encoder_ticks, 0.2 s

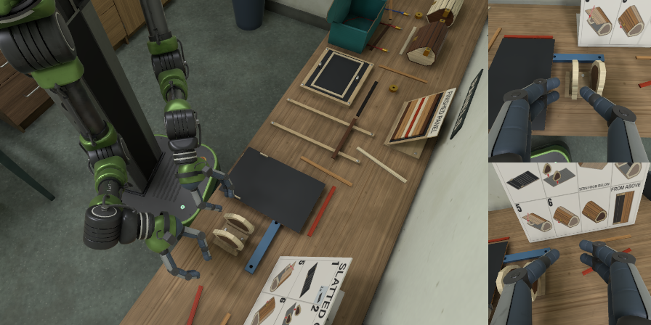R joints 53 3 122 -118 97 -119, 491 -502 959, 75 -26 -60, -34 -94 -1, 30, tips 0 -24 146, 12 23 147, -12 23 147. L joints -58 22 92 8 -59 111, 482 -312 913, 69 -18 -70, -30 -95 -5, 30, tips 0 24 146, 12 -23 147, -12 -23 147. Torso joints 562. Camera 688 -661 1776, -18 48 -86, 96 28 -5
2651,2081,3432,709,3156,699,30,0,-24,146,12,23,147,-12,23,147,1391,2294,3100,2136,1373,3314,30,0,24,146,12,-23,147,-12,-23,147,562

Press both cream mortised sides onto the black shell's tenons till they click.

2649,2072,3426,697,3144,684,30,0,-24,146,12,23,147,-12,23,147,1384,2313,3064,2128,1412,3355,30,0,24,146,12,-23,147,-12,-23,147,562
